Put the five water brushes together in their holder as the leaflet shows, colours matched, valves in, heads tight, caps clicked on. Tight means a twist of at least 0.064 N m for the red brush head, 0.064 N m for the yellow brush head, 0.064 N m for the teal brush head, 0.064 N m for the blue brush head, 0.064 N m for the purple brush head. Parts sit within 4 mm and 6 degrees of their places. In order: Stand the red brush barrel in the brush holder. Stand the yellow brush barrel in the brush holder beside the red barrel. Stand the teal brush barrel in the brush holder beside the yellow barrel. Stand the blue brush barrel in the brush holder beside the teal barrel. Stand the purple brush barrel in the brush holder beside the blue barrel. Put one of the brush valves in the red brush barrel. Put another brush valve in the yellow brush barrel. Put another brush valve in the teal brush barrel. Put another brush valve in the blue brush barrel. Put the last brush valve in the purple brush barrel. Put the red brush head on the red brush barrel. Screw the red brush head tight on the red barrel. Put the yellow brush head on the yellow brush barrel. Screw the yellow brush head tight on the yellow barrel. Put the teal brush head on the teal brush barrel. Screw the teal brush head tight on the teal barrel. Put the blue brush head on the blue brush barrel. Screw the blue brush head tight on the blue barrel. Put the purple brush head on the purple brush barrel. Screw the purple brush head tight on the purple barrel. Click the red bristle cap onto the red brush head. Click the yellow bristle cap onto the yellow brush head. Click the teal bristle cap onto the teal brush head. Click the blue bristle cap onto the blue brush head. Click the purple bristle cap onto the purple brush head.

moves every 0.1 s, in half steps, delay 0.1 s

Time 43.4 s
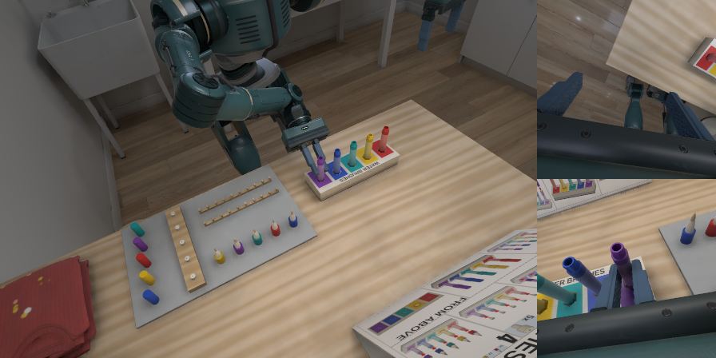C549 R515643376531549418407499464015e458577370 L596600443500600500422500437110e598563516

R500502500500500500516
hold
R500500500
R498496504500500500497
R491484520
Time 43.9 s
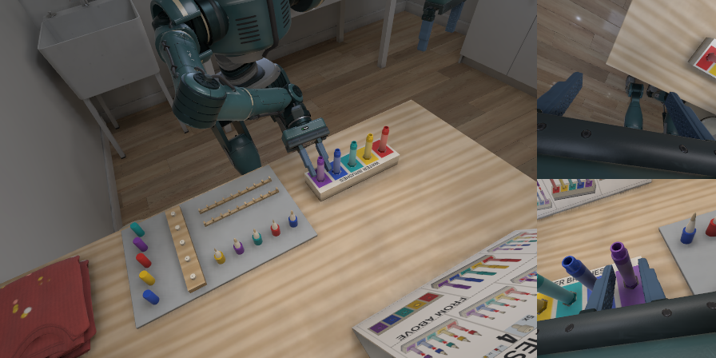C549 R515643376531549418407498464031e458577370 L596600443500600500422500437110e598563516

R482474535502500500500e514478503
R460466532510502501500e496454500
R437464513518506505500
R423474476524508507500
R419488444530510506500e344468474
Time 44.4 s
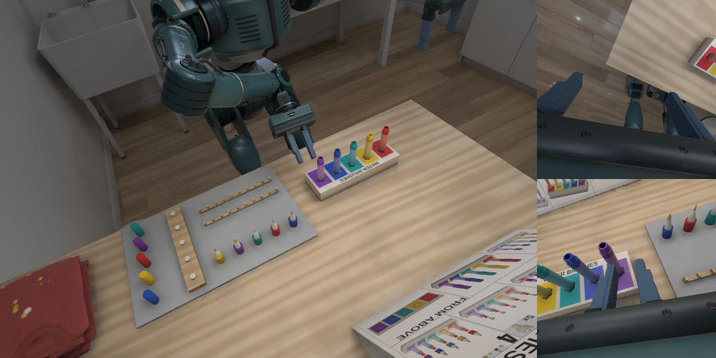C549 R503636379527559424406500467024e449567368 L596600443500600500422500437110e598562516

R420494428532510504500e323476489
R424496426530510504500
R426496426530510506500
R426496426530510506500
R424496426530508506500
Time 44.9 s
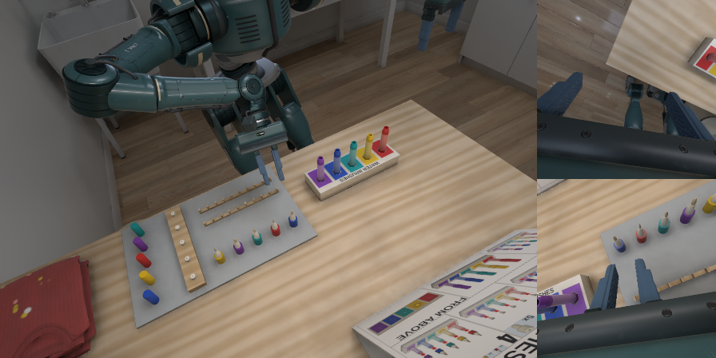C549 R483635360516580442403503476024e407563370 L596600443500600500422500437110e598562516

R424496426530508506500
R424496426530510506500
R426494426530510506500
R426494428530508506500
R424494428530508506500
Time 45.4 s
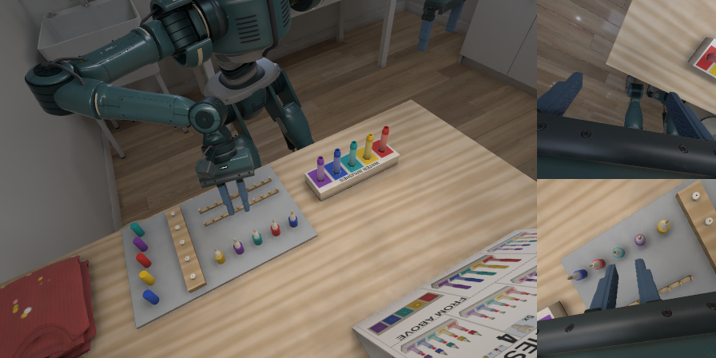C549 R463633341508594465401503485024e388567380 L596600443500600500422500437110e598562516

R424494428530510506500
R426496428530510506500
R426506430530508506500
R433520433528508507500
R445548447522506507500
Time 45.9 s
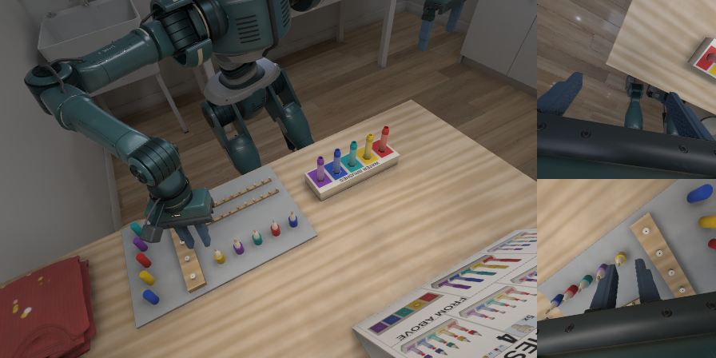C549 R444634322501600493400501494024e390567378 L596600443500600500422500437110e598562516

R462570462514504505500
R477570479
R490554491502502500500
R498528498
hold
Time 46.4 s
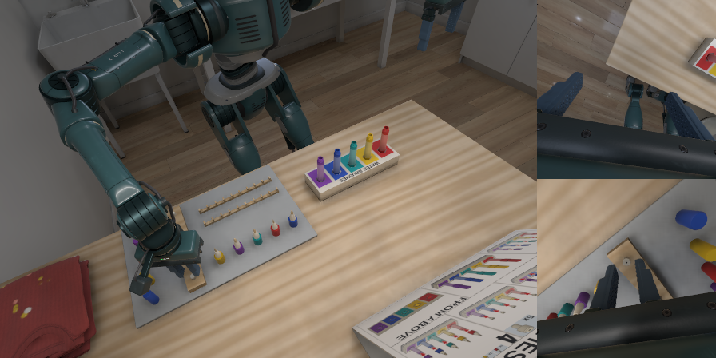C549 R438649317499600500400499497024e396570374 L596600443500600500422500437110e598562516

hold
hold
R500510502
R498522502498500502495
R498526500
R500520500500500500500
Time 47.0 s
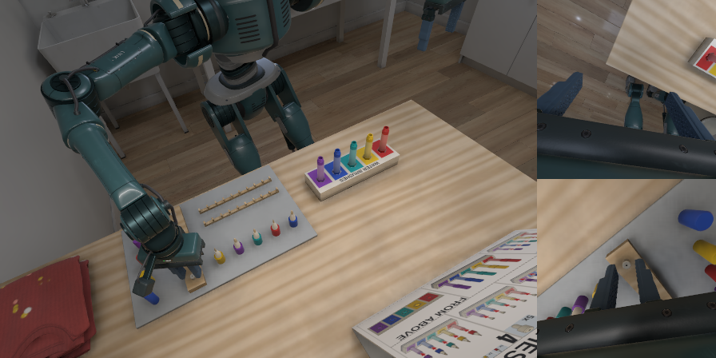C549 R438651317498600499400498497019e396571374 L596600443500600500422500437110e598562516

R502512500
R500504500
hold
R500500500500500500481
R500500500
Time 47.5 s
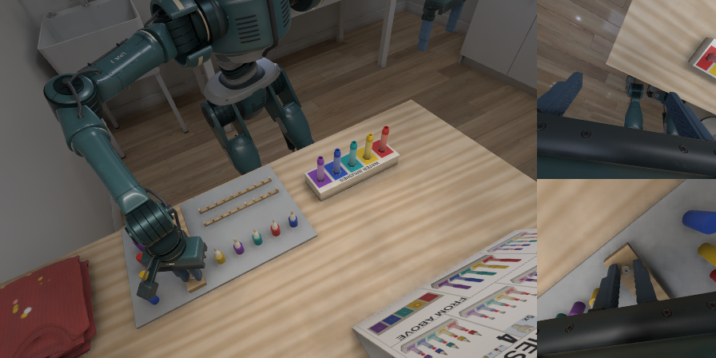C549 R438654317499600499400499497019e397572374 L596600443500600500422500437110e598562516

hold
hold
hold
hold
R500472500
R504444504
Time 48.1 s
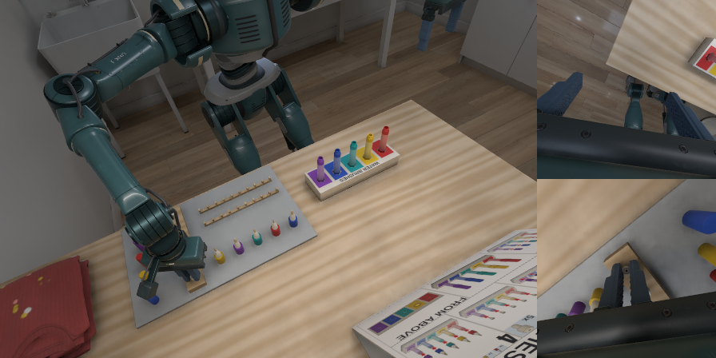C549 R438652317499600500400499497010e396571374 L596600443500600500422500437110e598562516

R525426517500498500500
R550428533500494500500
R573444548500492502500
R587468560502492500500
R595482563502490500500
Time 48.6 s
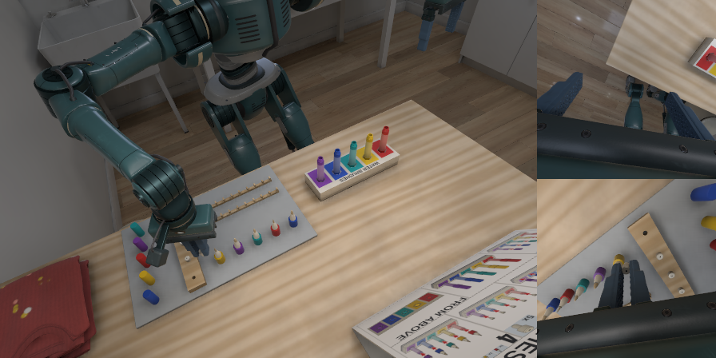C549 R452636327499600499400498492010e396567375 L596600443500600500422500437110e598562516

R597486565502490500500e539480484
R597488565500490500500e549478481
R595486565500490500500e555480481
R595488565500490498500e561484481
R595488565502490498500
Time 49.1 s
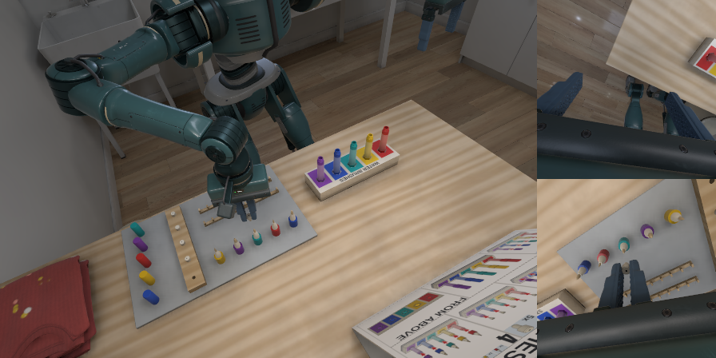C549 R477633344498600499401498483010e409562370 L596600443500600500422500437110e598562516

R595488565502490500500
R595488565500490500500
R595488565500490500500
R595488563500490498500e586482498
R595488563500492498500
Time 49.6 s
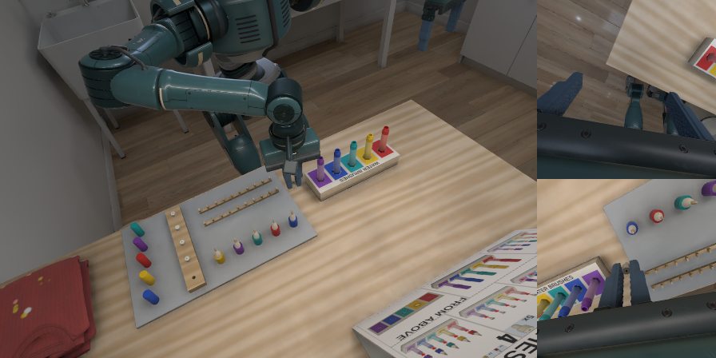C549 R503630361498600499403498474010e430558367 L596600443500600500422500437110e598563516

R595486563500492500500
R595486565500490500500
R595488565500490500500
R595488563502490498500e593494525
R595488563502490498500
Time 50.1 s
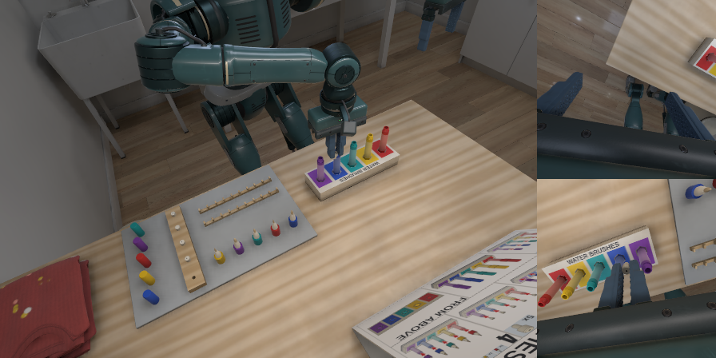C549 R528627378498600499406498466010e455556371 L596600443500600500422500437110e598563516

R595486565500490498500
R595488565500490500500
R593492563500490500500
R587498560500492500500
R566508545498494498500
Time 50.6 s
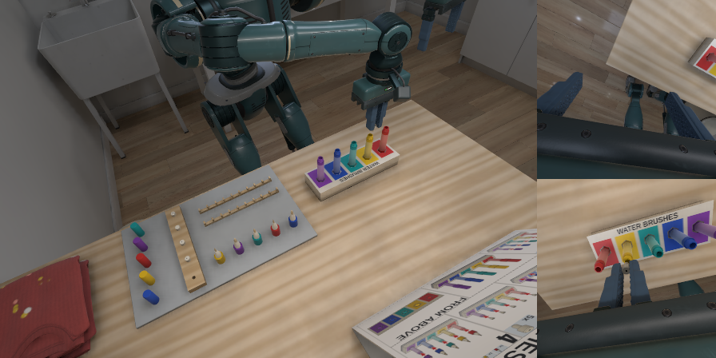C549 R552624394498600499409498458010e479558384 L596600443500600500422500437110e598563516

R543518528500496498500
R518516509500498498500
hold
hold
R500500500
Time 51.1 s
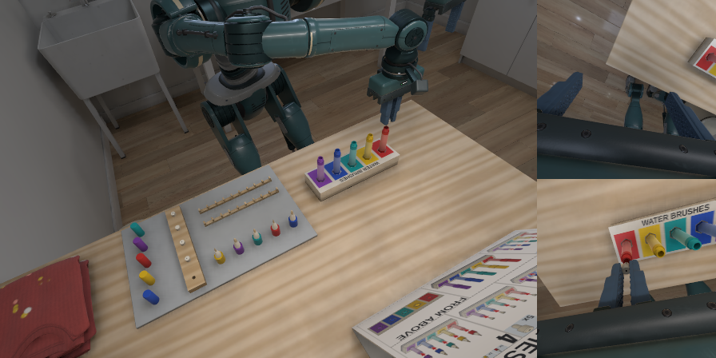C549 R558626398499600499410499456010e485561388 L596600443500600500422500437110e598563516

hold
R500502498
R498506498
R498512498
R500516500
R500518500
R500516500
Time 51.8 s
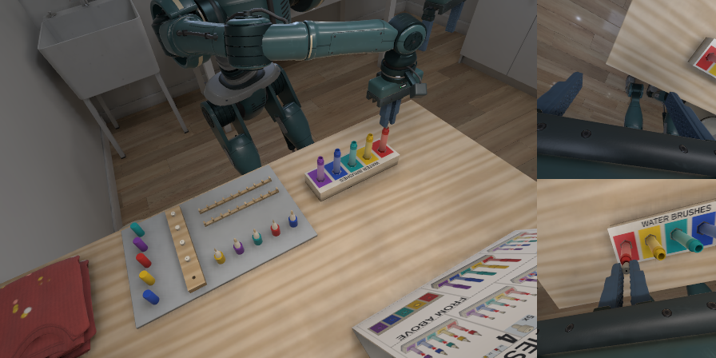C549 R558629398499600499410499456010e485562388 L596600443500600500422500437110e598563516

R500510500
hold
hold
hold
R500502500502500500514
R500500500
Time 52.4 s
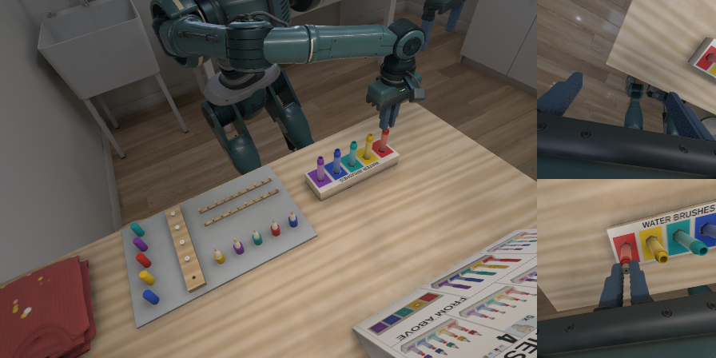C549 R558631398499600499410499456010e485563388 L596600443500600500422500437110e598563516

hold
hold
hold
R500498498
R500494498
R500472500
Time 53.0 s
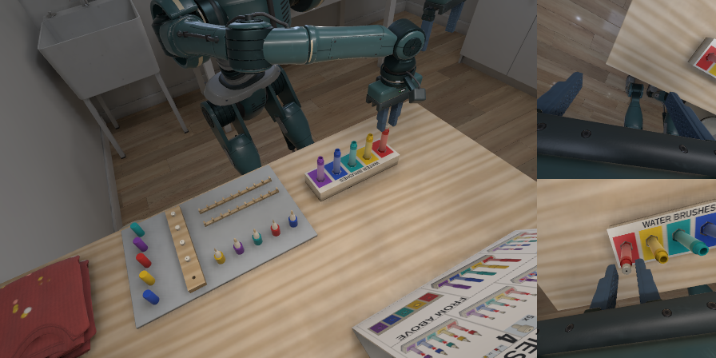C549 R558631398499600499410499456024e485563387 L596600443500600500422500437110e598563516

R496448498
R471436483498502500500e467456484
R440446467500504500500e440456463
R416474454500506500500e417470448
R405502449500506500500e409486447
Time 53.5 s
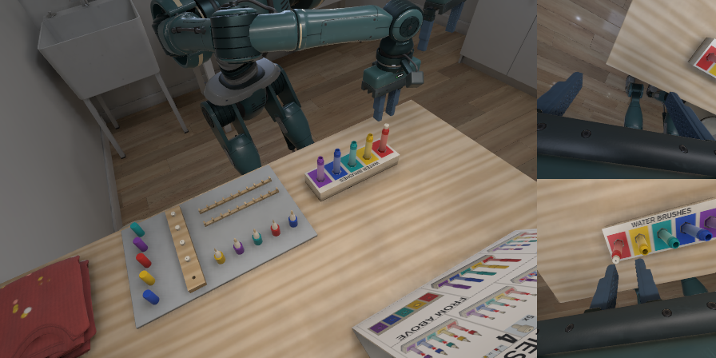C549 R550618393500600499409499458024e473554381 L596600443500600500422500437110e598563516

R401518445500508500500
R401524445500508502500
R399526443500506502500
R401524445500506502500
R401524445500508500500e403506479
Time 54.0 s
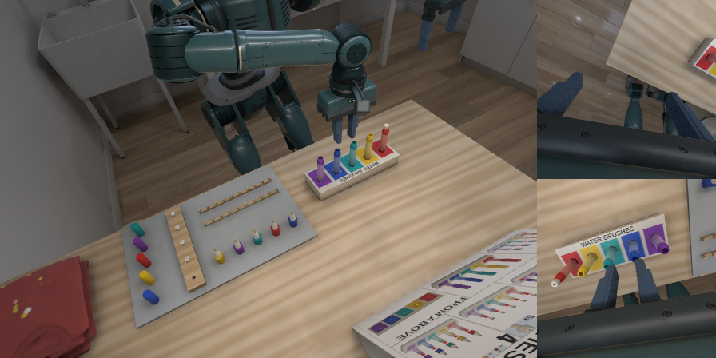C549 R524623379500600499407499464024e447555370 L596600443500600500422500437110e598563516

R401524445500508500500
R401522445500506500500
R401524445500506502500
R401526445500508502500
R401524445500508502500
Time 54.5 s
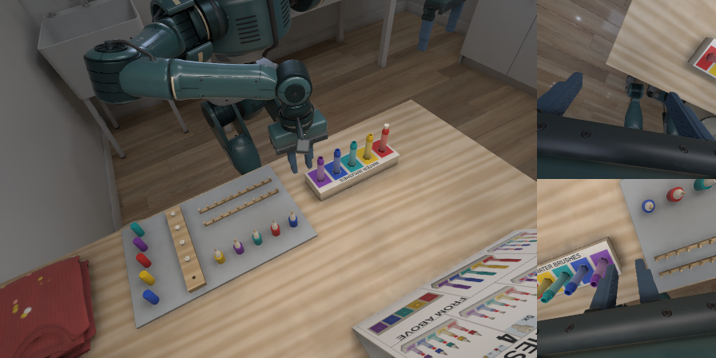C549 R497629364500600499405499470024e421559368 L596600443500600500422500437110e598563516

R401524445500508502500e413514516
R401524445500506502500
R401524445500506500500
R401524443500508500500
R399524443500508500500
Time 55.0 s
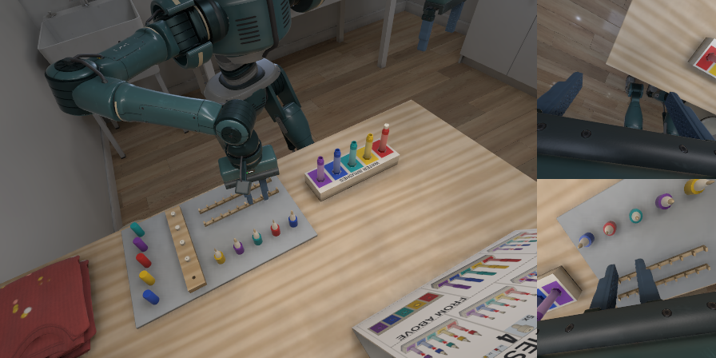C549 R471636350499600500403499476024e400565373 L596600443500600500422500437110e598563516

R401522445500508502500
R401524445498506502500e451516527
R403524445498506500500e457512526
R403526445500508500500
R409530451500508502500
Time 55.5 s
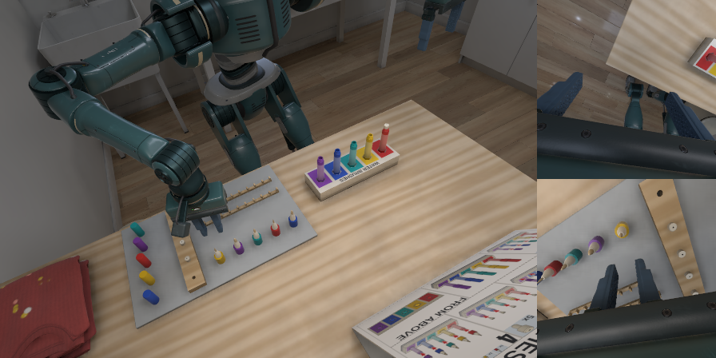C549 R445642335499600500402499482024e387570380 L596600443500600500422500437110e598563516

R434534463
R461532478498502500500
R483520489
hold
hold
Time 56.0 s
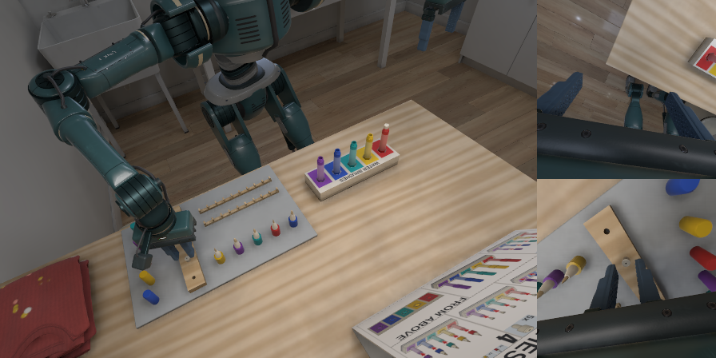C549 R433649328499600500401499486024e385572382 L596600443500600500422500437110e598563516

hold
hold
hold
R502500502
hold
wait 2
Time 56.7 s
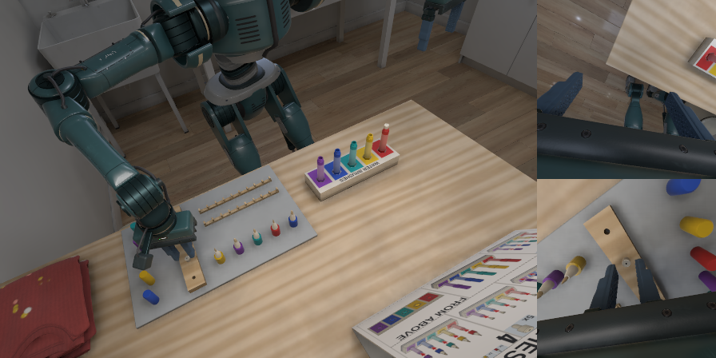C549 R433649328499600499401499485024e385572382 L596600443500600500422500437110e597563516

R500510498
R500520498502502502494
R500522498
R500518500
R500512500
hold
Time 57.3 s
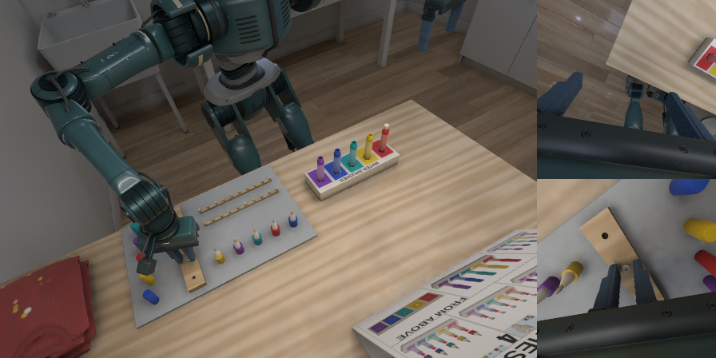C549 R433653328498600500401498486018e386573380 L596600443500600500422500437110e598563516

hold
R500500500500500500482
hold
hold
hold
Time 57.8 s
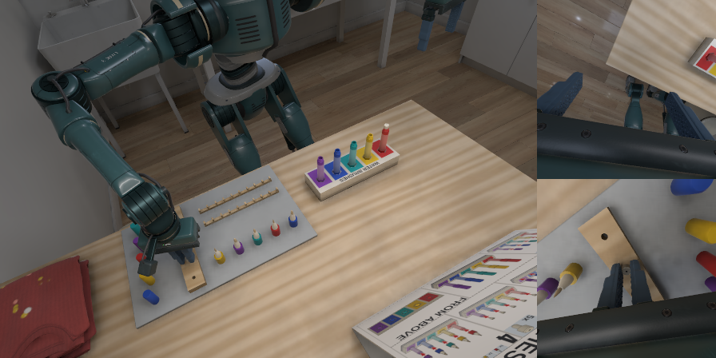C549 R433654328498600500401498486011e387573380 L596600443500600500422500437110e597563516

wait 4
R498500500
hold
hold
R500474502
R504446504
R531434518500498500500
R564442535500494500500
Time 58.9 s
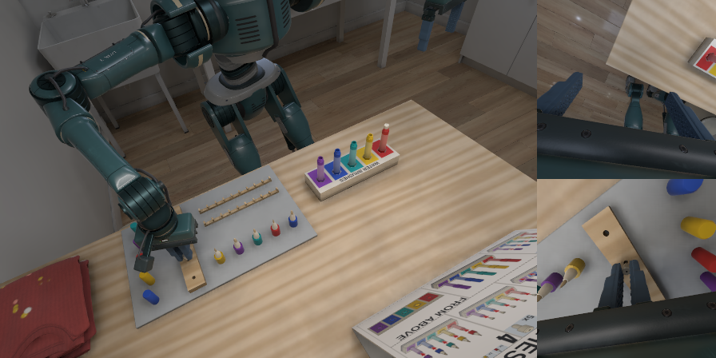C549 R434646328498600500401498487010e385572381 L596600443500600500422500437110e598563516

R587456548500492500500e523480485
R595470553500492500500e533478478
R599476555500492500500e543478474
R599480557502492500500e551480471
R599480557502492498500e559478471
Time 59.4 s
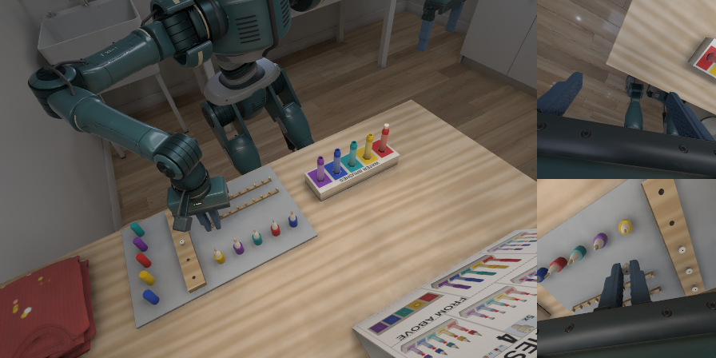C549 R457637341498600499402498480010e394566376 L596600443500600500422500437110e598563516

R599482557502492498500
R599480555500492500500
R599480557502492500500
R599480555502492498500
R599480555500492498500e585478484
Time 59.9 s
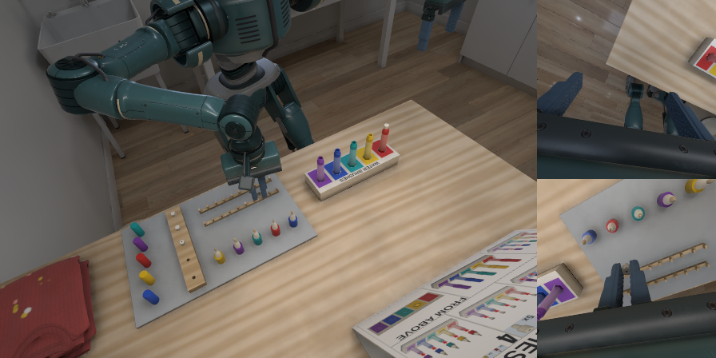C549 R483632356498600500404498473010e413561369 L596600443500600500422500437110e598563516

R599480555500492500500e594474489
R599480555500492500500e596476495
R599480555502492498500e596482501
R599478557502492498500
R599478557500492498500
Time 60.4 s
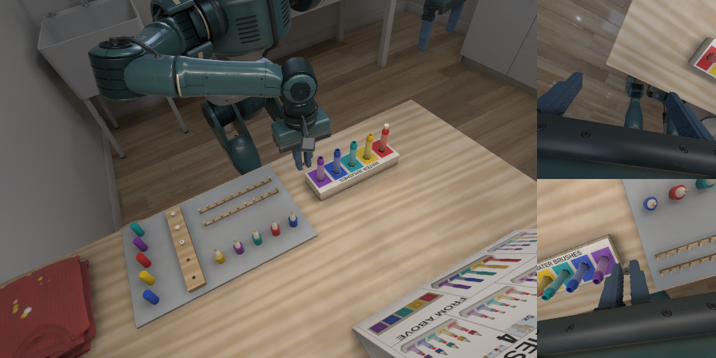C549 R509626371498600500406499466010e439555368 L596600443500600500422500437110e598563516

R599480555500492500500
R599482555500492500500
R599482555500492498500
R597488555500492498500
R591500551500492500500e588504544
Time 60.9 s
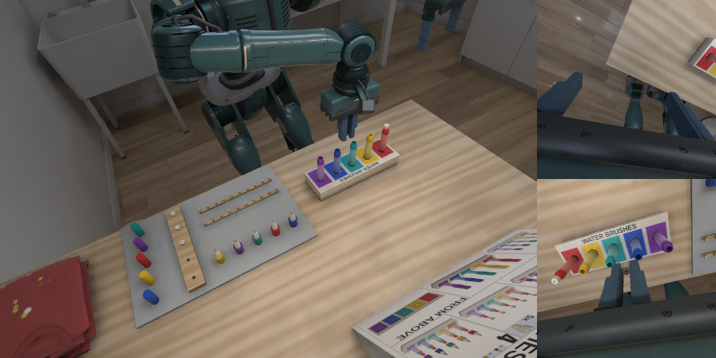C549 R535621386499600500409499459010e465555376 L596600443500600500422500437110e598563516

R564518535
R535530518500498498500
R512524505
hold
hold
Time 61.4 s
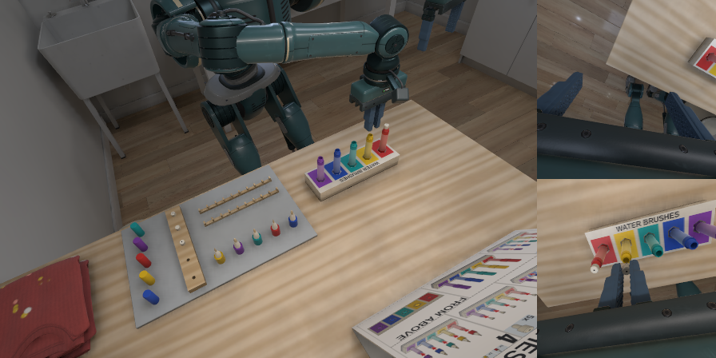C549 R547626392499600500410499456010e474558381 L596600443500600500422500437110e598563516

hold
R498512498
R498524498
R500528500
R500522500
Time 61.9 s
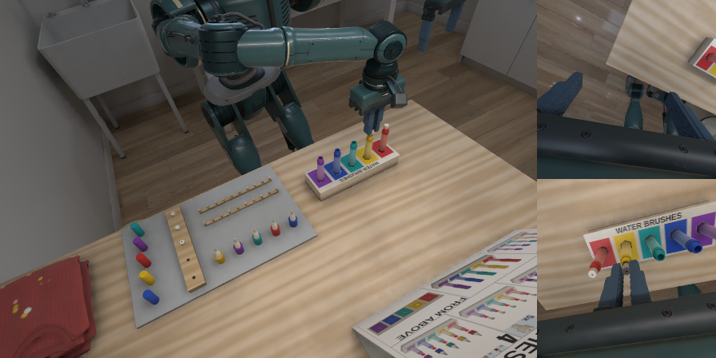C549 R547629392499600500410499456010e475560380 L596600443500600500422500437110e598563516

R500512500
hold
hold
R500502500502500500514
R500500500
hold
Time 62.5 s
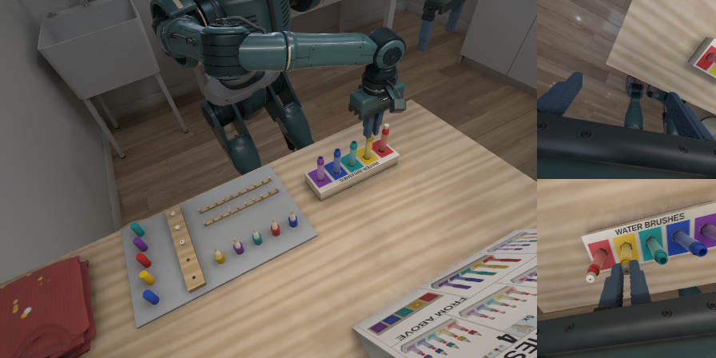C549 R547631392499600501410499456016e475561380 L596600443500600500422500437110e598563516

hold
hold
R500498500
R500484500
R500458500
R480448491
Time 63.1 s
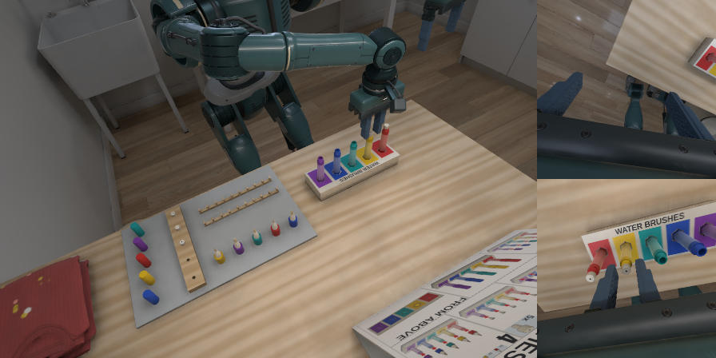C549 R547629392499600501410499456024e474559380 L596600443500600500422500437110e598563516

R443458475498502500500
R414480460500504500500
R402502455500506500500e404486461
R398516455500506500500
R396520455500506502500
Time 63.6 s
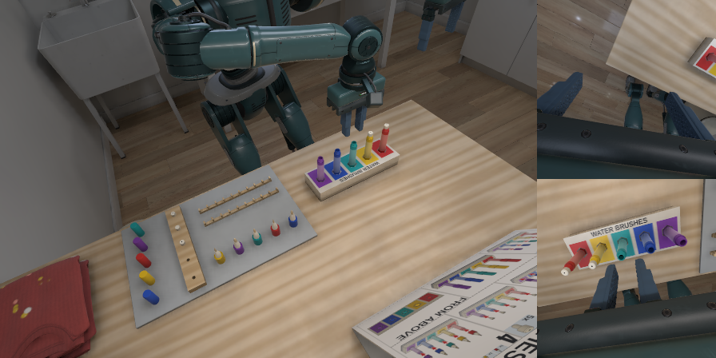C549 R529622384500600500409500459024e453554371 L596600443500600500422500437110e598562516

R395520453500506502500
R397520453500506502500
R397520453500506500500e398510493
R395522453500506502500e398508501
R397520453498506502500
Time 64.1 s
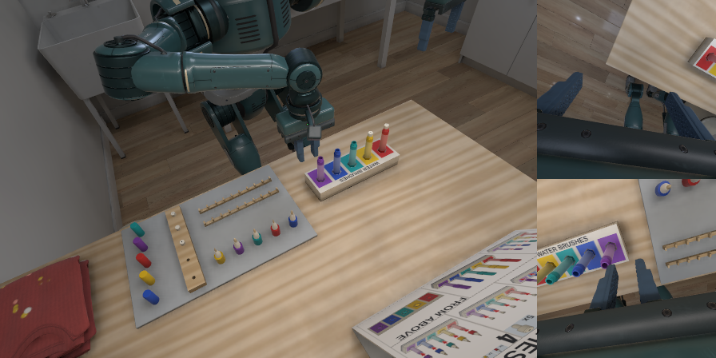C549 R501628372500600500407500464024e425557368 L596600443500600500422500437110e598563516

R397520453498506502500
R397520453500506500500
R395522453500506500500
R396522455500506502500
R398520455498506502500
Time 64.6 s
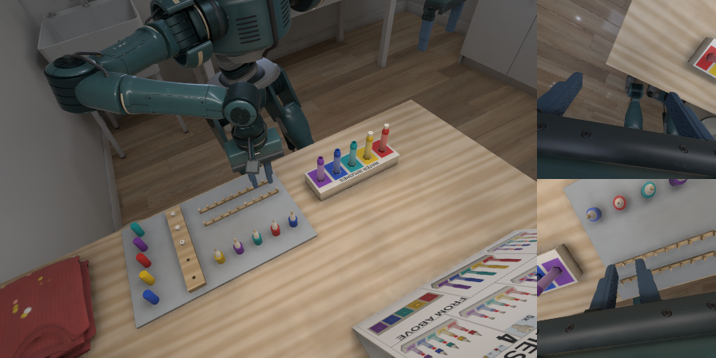C549 R474633359499600500405499469024e399564373 L596600443500600500422500437110e598563516

R397520453498506502500
R397520453500506500500
R395520453500506500500
R395520453498506502500
R399526453498506502500
